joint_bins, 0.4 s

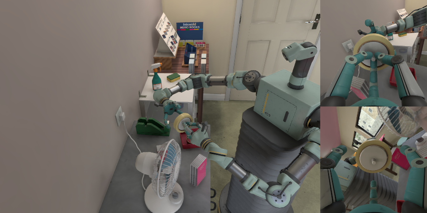R joints 49 64 -49 76 -46 97 -124, 485 -300 289, 5 100 2, 5 1 -100, 133, tips 0 -75 146, 64 37 147, -65 37 147. L joints 54 9 -60 95 -93 33 -122, 481 -226 290, 5 -100 0, -97 -5 26, 6, tips 0 10 146, 9 -5 146, -10 -6 146. Torso joints 478. Base. Camera 947 504 1107, -32 -72 -62, -88 46 -8

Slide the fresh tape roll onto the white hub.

134 130 118 127 133 128 124 239 128 128 128 128 128 128 128 128 128 128 128 128 128 128 128 129 0 128 128 128 128 128 128 128 128 128 128 128 128 128
